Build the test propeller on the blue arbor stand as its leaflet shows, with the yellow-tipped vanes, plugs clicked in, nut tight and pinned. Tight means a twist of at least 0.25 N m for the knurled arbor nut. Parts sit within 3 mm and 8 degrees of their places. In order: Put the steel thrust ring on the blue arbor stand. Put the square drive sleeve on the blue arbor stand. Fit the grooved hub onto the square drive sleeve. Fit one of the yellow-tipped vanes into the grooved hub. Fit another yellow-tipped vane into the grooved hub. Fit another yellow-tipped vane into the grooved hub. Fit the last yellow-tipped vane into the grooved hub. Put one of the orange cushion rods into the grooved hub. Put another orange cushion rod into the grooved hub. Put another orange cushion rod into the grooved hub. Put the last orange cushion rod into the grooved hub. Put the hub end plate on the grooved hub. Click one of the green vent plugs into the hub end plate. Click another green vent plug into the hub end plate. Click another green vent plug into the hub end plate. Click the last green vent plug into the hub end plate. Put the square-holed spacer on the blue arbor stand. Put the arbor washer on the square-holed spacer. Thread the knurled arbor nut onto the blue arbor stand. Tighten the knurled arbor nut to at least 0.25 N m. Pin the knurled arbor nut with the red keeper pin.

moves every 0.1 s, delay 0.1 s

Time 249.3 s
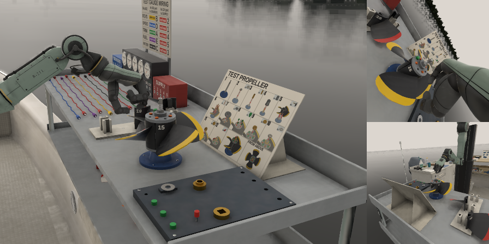C519 R467598544530593479581487558012t522534629i523579630m508552590r487548579e354583509

R514521461505493505500
R515522459505493505500
R515523458504492506500
R515524457504492507500
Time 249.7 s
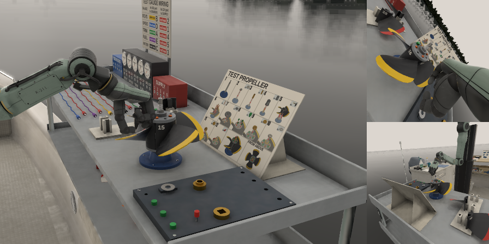C519 R473608527525596489574489566012t522534629i523579630m508552590r487548579e358583507

R516525456504492507500
R516524455503491507500
R516523456503491507500
R515523458503492507500
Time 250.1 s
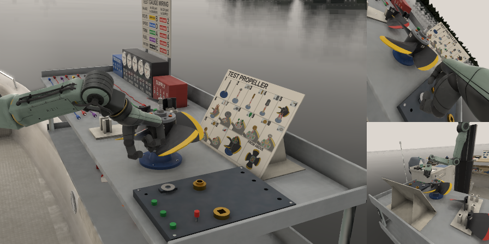C519 R479619508516599498566491575012t522534629i523579630m508552590r487548579e372581502

R513524462503493507500
R512524466502494506500
R509526475501496504500
R505529487500498502500
